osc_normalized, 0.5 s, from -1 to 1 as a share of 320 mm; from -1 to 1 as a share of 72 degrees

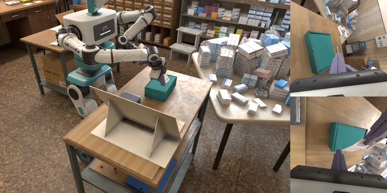R 602 -46 128, 7 46 -89, -11 89 45, 0. L 522 8 187, 76 31 -57, 60 -2 80, 0. Base. Camera 1050 -1058 811, -40 71 -58, 86 51 3

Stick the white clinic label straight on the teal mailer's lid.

[0.000, 0.000, 0.000, 0.000, 0.000, 0.000, 1.00, 0.018, 0.055, -0.023, 0.003, -0.026, 0.104, 1.00, 0.000, 0.000, 0.000]
